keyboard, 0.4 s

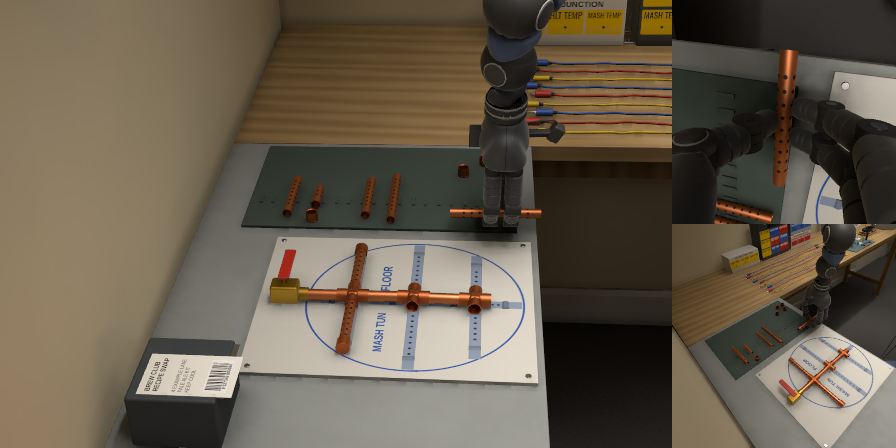R 206 870 1463, 0 98 19, -8 19 -98, 9, tips 0 -16 176, 15 15 177, -15 15 177. Base. Camera 913, -3 52 85, 100 5 0

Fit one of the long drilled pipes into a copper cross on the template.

> a3 r22 w24 k12 e17 j10 x9
